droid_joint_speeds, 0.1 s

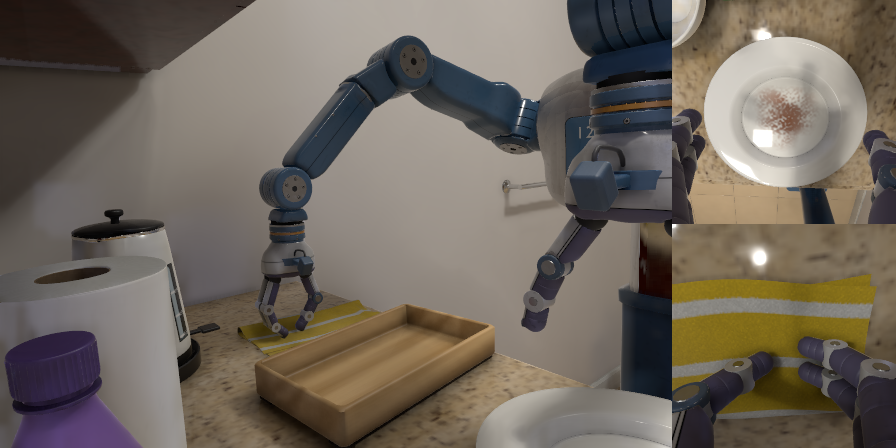R joints 117 10 71 -6 -43 0, 646 -303 25, 4 0 -100, 100 -8 3, 19, tips 0 -17 143, 12 19 145, -12 19 145. L joints 129 0 67 0 -61 90, 659 225 162, 0 0 -100, 0 -100 0, 126, tips 0 75 145, 12 -74 147, -12 -74 147. Torso joints 790. Camera 1006 357 302, -57 -81 -14, -81 58 -6

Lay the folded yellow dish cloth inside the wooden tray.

[0.00, 0.00, 0.00, 0.00, 0.00, 0.00, 0.74, 0.000, 0.000, 0.000, 0.000, 0.000, 0.000, 0.000, 0.000, 0.000, 0.00, 0.00, 0.00, 0.00, 0.00, 0.00, 0.00, 0.000, 0.000, 0.000, 0.000, 0.000, 0.000, 0.000, 0.000, 0.000, 0.000]
